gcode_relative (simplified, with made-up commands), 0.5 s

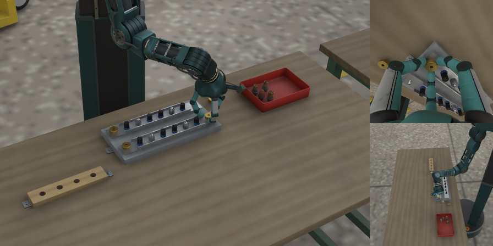R 278 305 43, 0 0 -100, 66 -75 0, 27, tips 0 -22 152, 19 11 153, -19 11 152. Base. Camera 1784 60 1229, -77 9 -63, 8 100 4

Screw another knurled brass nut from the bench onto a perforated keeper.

G91 G1 X-0.2 Y-0.1 Z0.7 A0.3 B0.5 C13.1 S7.0
M100 (thumb) 0.0 5.2 -0.5
M100 (index) -7.0 -4.3 -1.9
M100 (middle) 6.4 -2.7 -1.1
